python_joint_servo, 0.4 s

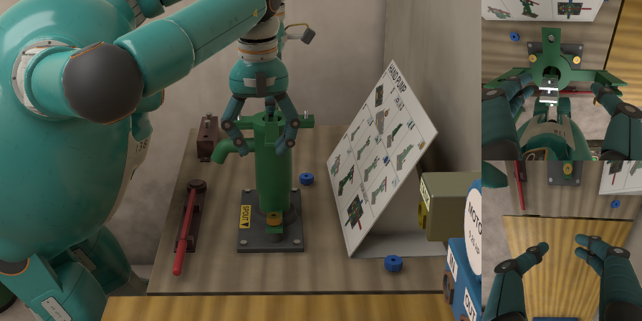R joints 109 91 -66 124 111 -95 54, 393 -264 288, 1 1 -100, 99 11 1, 40, tips 0 -29 146, 12 28 146, -12 28 146. L joints 126 40 -77 102 -70 87 0, 402 -36 280, 0 -3 -100, 0 -100 3, 90, tips 0 54 146, 12 -53 147, -12 -52 147. Torso joints 426. Base. Camera 437 -1281 757, -7 90 -44, 100 6 -4
right.servo_j([1.899, 1.580, -1.149, 2.157, 1.939, -1.655, 0.937])
right.gripper.move(0.040)
right.move_thumb(0.000, -0.029, 0.146)
right.move_index(0.012, 0.028, 0.146)
right.move_middle(-0.012, 0.028, 0.146)
left.servo_j([2.203, 0.692, -1.340, 1.774, -1.228, 1.523, -0.002])
left.gripper.move(0.090)
left.move_thumb(0.000, 0.054, 0.146)
left.move_index(0.012, -0.053, 0.147)
left.move_middle(-0.012, -0.052, 0.147)
torso.move(0.426)
base.move(0.000, 0.000, 0.000)

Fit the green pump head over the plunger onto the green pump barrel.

right.servo_j([1.829, 1.546, -1.150, 2.086, 1.867, -1.633, 0.586])
right.gripper.move(0.041)
right.move_index(0.012, 0.029, 0.146)
right.move_middle(-0.012, 0.029, 0.146)
left.servo_j([2.242, 0.739, -1.303, 1.701, -1.175, 1.606, -0.061])
left.gripper.move(0.028)
left.move_thumb(0.000, 0.014, 0.139)
left.move_index(0.012, -0.022, 0.144)
left.move_middle(-0.012, -0.021, 0.144)
